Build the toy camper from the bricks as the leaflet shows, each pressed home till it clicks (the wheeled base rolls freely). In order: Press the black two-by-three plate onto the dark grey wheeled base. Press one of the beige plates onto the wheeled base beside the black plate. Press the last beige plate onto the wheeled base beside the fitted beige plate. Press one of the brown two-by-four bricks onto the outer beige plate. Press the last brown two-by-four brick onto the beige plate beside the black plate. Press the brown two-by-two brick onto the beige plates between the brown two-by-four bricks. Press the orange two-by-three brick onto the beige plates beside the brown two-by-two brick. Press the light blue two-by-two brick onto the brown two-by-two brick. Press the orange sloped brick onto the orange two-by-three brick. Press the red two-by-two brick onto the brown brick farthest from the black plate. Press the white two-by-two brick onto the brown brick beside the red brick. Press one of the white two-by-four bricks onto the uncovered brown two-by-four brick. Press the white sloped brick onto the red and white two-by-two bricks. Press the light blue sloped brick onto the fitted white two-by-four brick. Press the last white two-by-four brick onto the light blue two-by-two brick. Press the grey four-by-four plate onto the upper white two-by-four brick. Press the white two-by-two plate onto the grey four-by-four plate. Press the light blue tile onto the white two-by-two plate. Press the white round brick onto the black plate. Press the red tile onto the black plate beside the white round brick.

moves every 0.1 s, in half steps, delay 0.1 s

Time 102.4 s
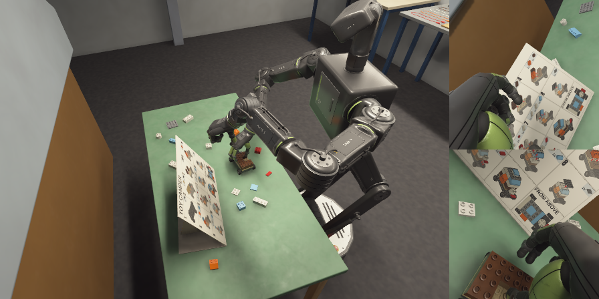C544 R509734481500600498410499456042t515518624i524575625m506575625r490541563l479539556e545679569 L489673439500600500592500461040t515491615i515415617m507456574r490460566l479461560e552632364

R502466500r500500502l500500502
Rr500500502
Rl500500502
Rr500499501
Ri500500501l501500501
Rt499497501i499504502m500495498
Rt499488502i497514502m499481487
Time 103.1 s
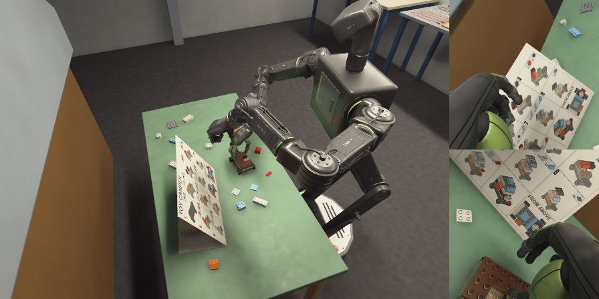C544 R509731481500600498410499456042t515518624i524576626m506575625r490540566l479539559e544678569 L489673439500600500592500461040t515491615i515415617m507456574r490460566l479461560e552632364

Rt500478501i496523500m499473471
Rt501477498i495523497m500476457
Rt500483497i494515496m501488469
Rt500491498m501497482
Rt500496499
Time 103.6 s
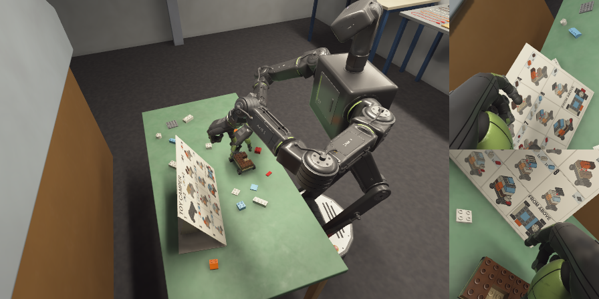C544 R509731481500600498410499456069t515490624i516605624m506543579r490540566l479539559e544678569 L489673439500600500592500461040t515491615i515415617m507456574r490460566l479461560e552632364

hold
hold
hold
R501498504500498500500t500501500i500498501
R500502525500482500500t500511501i500482502
R498508550500464500500t500516501i500483502
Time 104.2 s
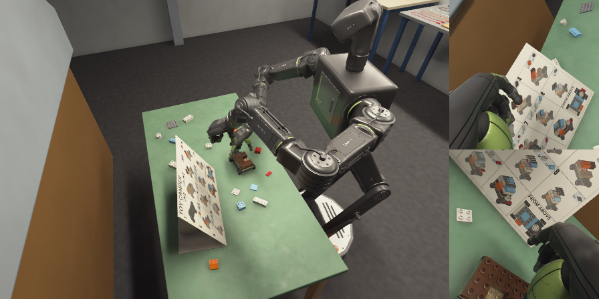C544 R508732483500600498413499451064t515492624i515599625m506543575r490540566l479539559e545676572 L489673438500600500592500461040t515491615i515415617m507456574r490460566l479461560e552632364

R497512571502448500500t500514501i500488500
R498514583502440500500t500512500i500491499e526422566
R499512579500442500500t500513500i500489500e521426551
R497510564498452500500t500507500i500493500e514442534
R497508554500458500500t500510499i501491499m500500498r500500499
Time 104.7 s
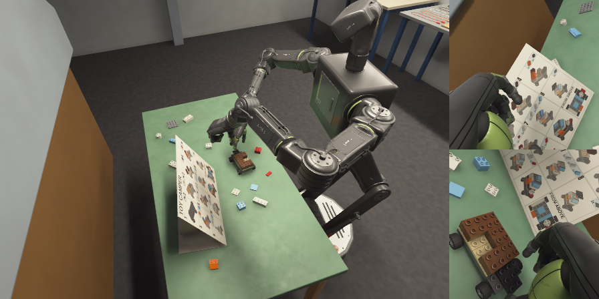C544 R508736503501600499446499416033t515513625i515579625m506543575r490540566l479539559e552659587 L489673439500600500592500461040t515491615i515415617m507456574r490460566l479461560e552632364

R497508554502460500500t500502500i500496500m500501499r500500501
R497508556500460500500t500503500
R497508556500458500500t500506499i500493499r500501500
R499508554500456500500t500501500i500501500r500501500e514518505
R500510560500452500500i500502500e513528501
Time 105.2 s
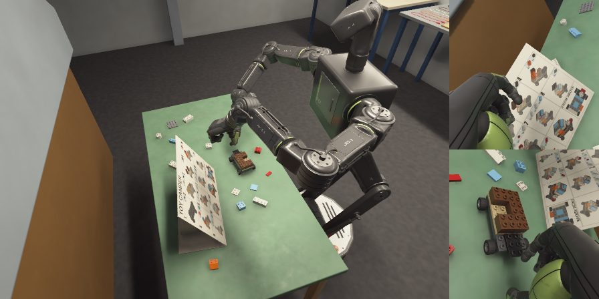C544 R506739520501600499486500401024t515519624i515573625m506544574r490541566l479539559e555656590 L489673439500600500592500461040t515491615i515415617m507456574r490460566l479461560e552632364

R499514581502438500500t500498501
R497516596500426502500r500499500
R495516598500424502500
R495516590500430500500
R497512571502444500500
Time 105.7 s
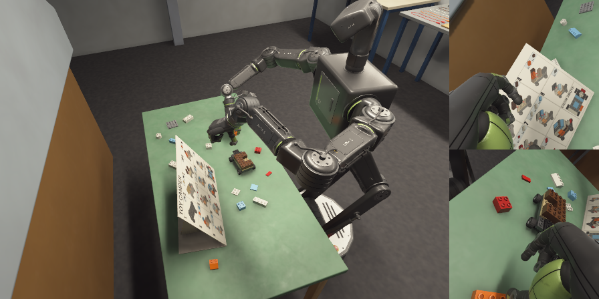C544 R504743545500600498547498412026t515518625i515575625m506544574r490540566l479539559e553662586 L489673439500600500592500461040t515491615i515415617m507456574r490460566l479461560e552632364

R501506547502462500500
R501502522502480501500
hold
hold
R501498498502500500500
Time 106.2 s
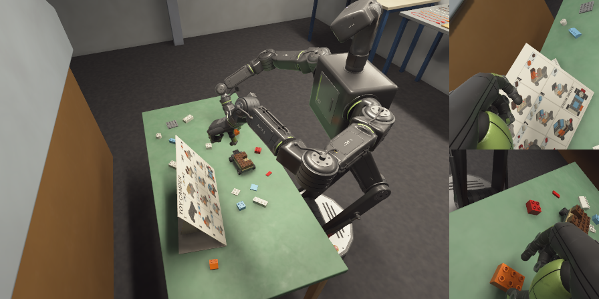C544 R504744549500600499558499419026t515518625i515575625m506544574r490540566l479539559e551663584 L489673439500600500592500461040t515491615i515415617m507456574r490460566l479461560e552632364

R504504499
R514522505502500500500
R521538509504500499500
R516540506
R509532502e493510489
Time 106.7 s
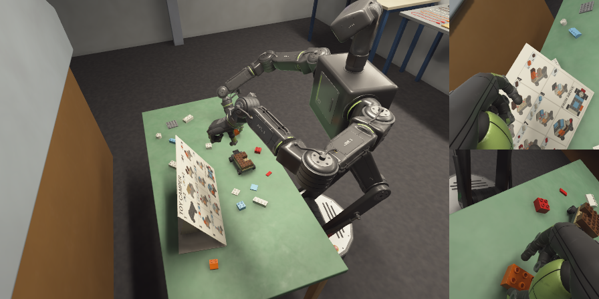C544 R507752551501600501558500419026t515518625i515575625m506544574r490540566l479539559e551666583 L489673439500600500592500461040t515491615i515415617m507456574r490460566l479461560e552632364

R502514501500500502500
hold
R501496498
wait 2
R502498500
R503498497
hold
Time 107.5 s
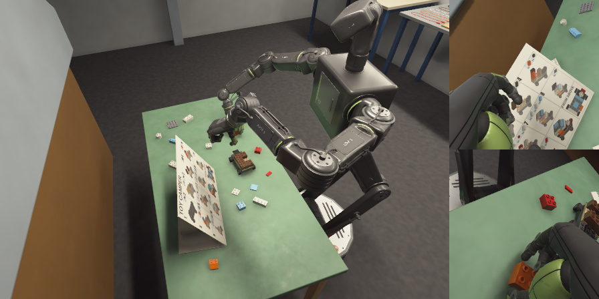C544 R507754551500600501558501419026t515518625i515575625m506544574r490540566l479539559e550666583 L489673439500600500592500461040t515491615i515415617m507456574r490460566l479461560e552632364

hold
Rt500503499i500499500
Rt500506499i500496500
Rt500505500
Ri500496500
Rt500503500i500496500
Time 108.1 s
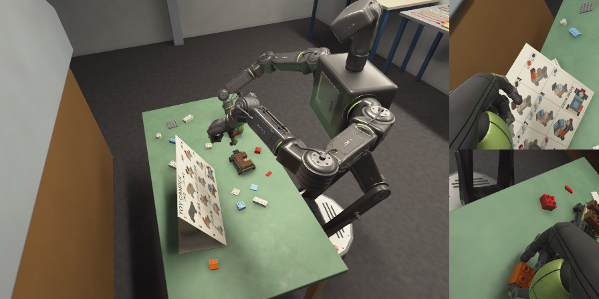C544 R507754551500600501558501419019t515523624i515571625m506544574r490540566l479539559e550666583 L489673439500600500592500461040t515491615i515415617m507456574r490460566l479461560e552632364

Rt500504500i500496500
Rt500504500i500496500
Rt500505499i500495499
Rt501514496i502486496m500500497r500500497l500500498
Rt502523492i503477492
R502496500t502524492i503477492m500500497r500500497l501500497
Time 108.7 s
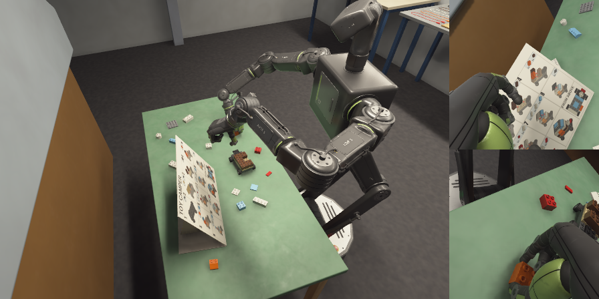C544 R507754551500600501558501419015t515526624i516568625m506544572r490540565l479539558e550666583 L489673439500600500592500461040t515491615i515415617m507456574r490460566l479461560e552632364

R503476497t502524492i503476492m500500497r500500497
R504448491i504476492m500500497r500500497l501501498
R509436469500504500500m500500497r500500497l500500498
R516438438500506500500m500500497r500500497l500500498
R523450408500508500500
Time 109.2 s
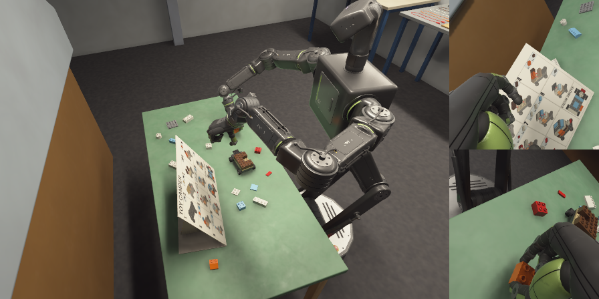C544 R508744546500600501557501418014t515527624i515568625m506544567r490540560l479540554e553661587 L489673439500600500592500461040t515491615i515415617m507456574r490460566l479461560e552632364

R526464387500510500500m500500497r500501498l500501498e490494494
R529472375498512500500e480496486
R531474373498512500500
R529474375498512500500m500501498r500501499l500501499
R530474377498512500500
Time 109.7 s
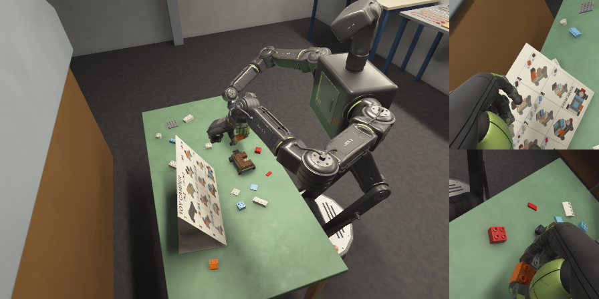C544 R515735515500600501549501413014t515527624i515568625m506544564r490540558l479541552e548661583 L489673439500600500592500461040t515491615i515415617m507456574r490460566l479461560e552632364

R529476382498510500500e459508457
R528482388498510500500r499501499l500501499e458508453
R520502421498508500500e470514460
R511526462
R505528488r500501499
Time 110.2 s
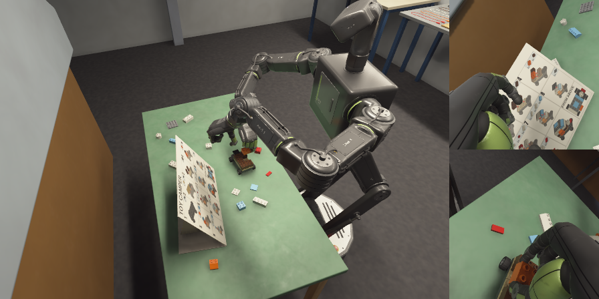C544 R521733488500600500541500409014t515527624i515568625m506545562r490542556l478542551e540664573 L489673438500600500592500461040t515491615i515415617m507456574r490460566l479461560e552632364

hold
hold
hold
R505506503500498500500
R505514505500496500500
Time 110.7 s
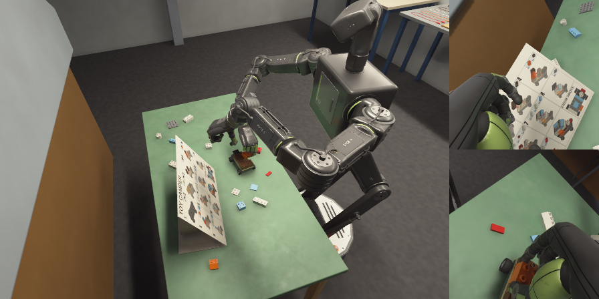C544 R522736487500600500541500409014t515527624i515568625m506545562r490543556l478542551e540665572 L489673439500600500592500461040t515491615i515415617m507456574r490460566l479461560e552632364

R505516505
R502512501
R502510500
R502508500
hold
